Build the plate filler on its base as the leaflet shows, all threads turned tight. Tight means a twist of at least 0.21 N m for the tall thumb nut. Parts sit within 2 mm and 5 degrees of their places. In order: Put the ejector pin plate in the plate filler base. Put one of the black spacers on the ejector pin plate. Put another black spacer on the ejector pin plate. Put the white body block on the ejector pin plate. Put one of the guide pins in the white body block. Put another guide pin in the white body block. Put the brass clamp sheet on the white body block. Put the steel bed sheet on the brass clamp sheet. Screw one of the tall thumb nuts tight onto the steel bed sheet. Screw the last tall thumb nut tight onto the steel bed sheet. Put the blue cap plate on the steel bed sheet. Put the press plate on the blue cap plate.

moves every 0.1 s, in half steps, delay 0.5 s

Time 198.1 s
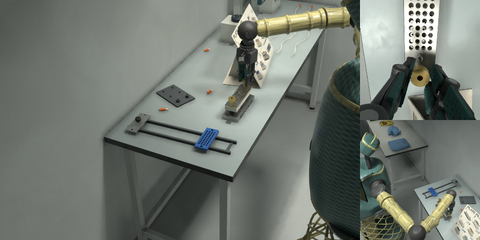C536 R562755685500600501437500578027e682688685

R498498499500414500500
R498500499500406500500e502508501
R498500499500400500500
R501500498500400500500
R498498499500400500500
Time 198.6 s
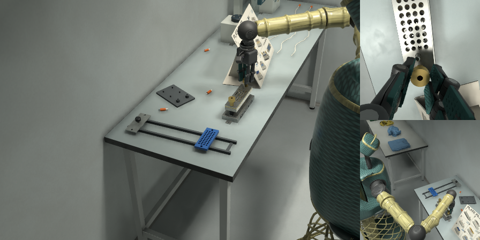C536 R562755685500600501430500571035e682688685

R500498497500402500500
R500498497500402500500
R501500498500400500500
R500500500500400500500
R498498499500402500500e497506500
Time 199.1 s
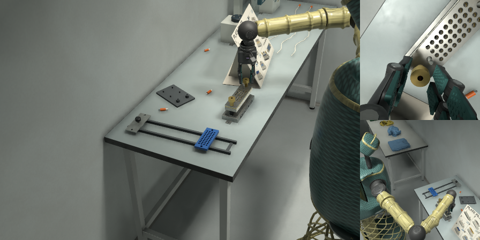C536 R562755685500600500400500498037e682689685

R498498499500402500500
R501498498500400500500
R500498500500400500500
R500500497502402501500
R498500499502400501500
